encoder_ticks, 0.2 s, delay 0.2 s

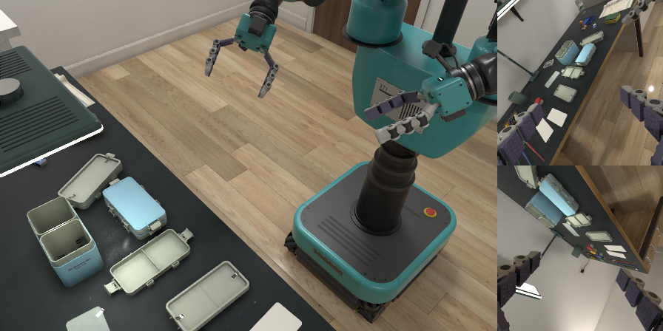R joints 16 23 162 49 49 99, 557 -174 246, 78 37 -50, -56 77 -31, 116. L joints 18 10 157 55 60 86, 485 133 280, 70 -52 -50, -71 -61 -35, 116. Torso joints 164. Camera 1043 426 757, -47 -53 -70, -75 66 0
2225,2311,3897,2604,2605,3174,116,2250,2160,3834,2673,2727,3024,116,164

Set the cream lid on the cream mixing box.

2225,2293,3878,2603,2606,3175,116,2249,2143,3813,2672,2726,3025,116,147
